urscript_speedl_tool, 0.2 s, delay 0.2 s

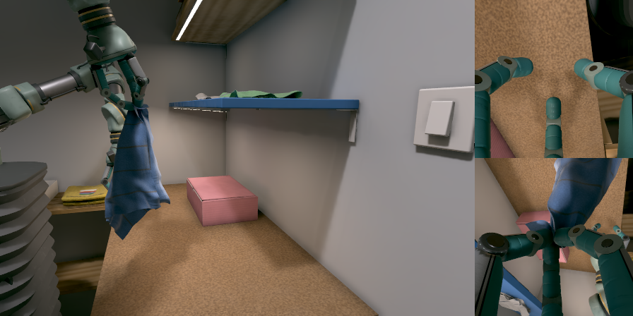R -214 -5 627, 28 92 27, -87 12 47, 0, tips 0 -9 143, 7 4 143, -6 0 142. L -325 257 849, 10 99 -12, -84 2 -55, 48, tips 0 32 146, 28 -16 147, -28 -16 147. Base. Camera 385, 0 17 99, 100 -1 0

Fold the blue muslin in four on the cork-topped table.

speedl(in_tool([0.000, 0.000, 0.000, 0.00, 0.00, 0.00]), a=5) # right
rq_move(239) # right
set_thumb([0.000, 0.000, 0.000]) # right
set_index([0.000, 0.000, 0.000]) # right
set_middle([0.000, 0.000, 0.000]) # right
speedl(in_tool([0.000, 0.000, 0.000, 0.00, 0.00, 0.00]), a=5) # left
rq_move(168) # left
set_thumb([0.000, 0.000, 0.000]) # left
set_index([0.000, 0.000, 0.000]) # left
set_middle([0.000, 0.000, 0.000]) # left
set_base([0.000, 0.000, 0.00])
